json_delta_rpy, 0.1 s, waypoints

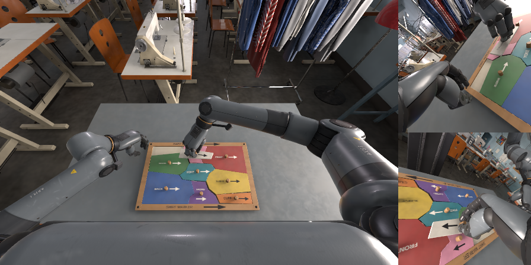R 413 14 76, -4 2 -100, -72 69 4, 4, tips 17 36 123, 24 56 124, 6 56 124, -14 42 57. L 414 245 102, 4 -3 -100, -87 49 -5, 18, tips 17 -29 123, 25 -64 124, 6 -65 124, -13 -40 66. Base. Head 0 56. Camera 121 0 663, 56 0 -83, 0 -100 0

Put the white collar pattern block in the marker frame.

{"right": {"position": {"x": 26.6, "y": 85.1, "z": -0.5}, "rotation": {"roll": 0.3, "pitch": -0.4, "yaw": -0.5}, "grip": 0.00, "thumb": {"thumb_x": 1.1, "thumb_y": 13.6, "thumb_z": -4.4}, "index": {"index_x": -1.0, "index_y": -7.4, "index_z": -2.7}, "middle": {"middle_x": 0.0, "middle_y": -8.4, "middle_z": -3.9}, "ring": {"ring_x": 0.3, "ring_y": -1.3, "ring_z": 1.4}}, "left": {"position": {"x": 37.7, "y": 82.9, "z": 7.5}, "rotation": {"roll": -1.1, "pitch": -0.2, "yaw": 0.3}, "thumb": {"thumb_x": 0.1, "thumb_y": -0.6, "thumb_z": 0.0}, "index": {"index_x": -0.6, "index_y": 1.8, "index_z": 0.0}, "middle": {"middle_x": 0.0, "middle_y": 0.6, "middle_z": 0.0}, "ring": {"ring_x": -0.2, "ring_y": -0.2, "ring_z": -0.1}}, "base": {"forward": 0.0, "left": 0.0, "turn_left": -0.1}, "head": {"pan": -0.5, "tilt": -0.2}}
